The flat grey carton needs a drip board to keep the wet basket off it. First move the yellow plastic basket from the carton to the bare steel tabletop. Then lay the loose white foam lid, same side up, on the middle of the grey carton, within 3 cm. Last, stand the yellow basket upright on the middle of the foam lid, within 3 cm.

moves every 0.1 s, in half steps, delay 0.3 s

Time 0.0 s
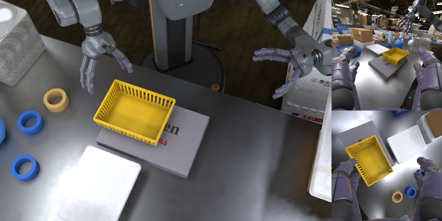C562 R435763427512590458426480436151t522413676i522587676m478587676r478413676e372741537 L585775435406507467467492594152t522588676i522412676m478412676r478588676e623819548

hold
R500496500 L500496500
R500484500e500484500 L500484500e500484500
R500468500e500466500 L500468500e500466500
R498454501e500456500 L501454502e500456500
R499446503e500456496 L499448503e501454497
R500450500e500456496 L500450500e502456499
R502460499e500458500 L500458500e502458499
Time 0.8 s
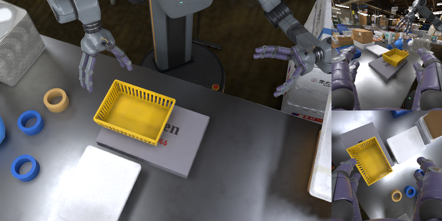C562 R435758427512590458426480436151t522413676i522587676m478587676r478413676e372737537 L585770435406507468467491594152t522588676i522412676m478412676r478588676e623815548

R502462499e500460500 L500462500e500460500
R500458500e500460500 L500460500e500460500
R498460501e500460500 L500460500e500460500
R501464502e499460503 L500464500e498462501
R500474500e501460506 L500474500e497464504
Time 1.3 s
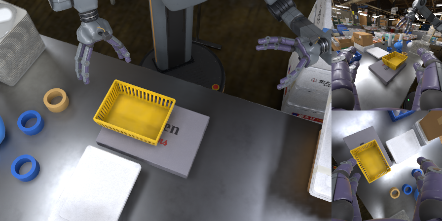C562 R435745427512590458426480436151t522413676i522587676m478587676r478413676e372725536 L585757435406507468467491594152t522588676i522412676m478412676r478588676e623803548

R500488500 L500488500
hold
L500500500
hold
hold
